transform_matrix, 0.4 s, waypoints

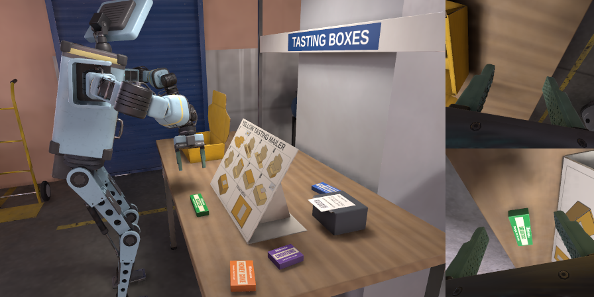R 344 -434 902, -2 -44 -90, 100 3 -4, 81. L 409 246 971, 18 0 -98, -1 100 0, 60. Base. Camera 146 -1505 1326, 28 91 -31, 95 -30 -4
right matrix: -0.048 0.999 -0.018 0.344 0.897 0.035 -0.440 -0.434 -0.439 -0.038 -0.898 0.902; gripper: 0.081
left matrix: -0.984 -0.011 0.180 0.409 -0.011 1.000 0.000 0.246 -0.180 -0.002 -0.984 0.971; gripper: 0.060
base: 0.000 0.000 0.000

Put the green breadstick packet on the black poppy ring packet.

right matrix: 0.042 0.999 -0.017 0.332 0.881 -0.045 -0.471 -0.519 -0.472 0.005 -0.882 0.876
left matrix: -0.983 -0.011 0.181 0.410 -0.011 1.000 0.000 0.246 -0.181 -0.002 -0.984 0.971
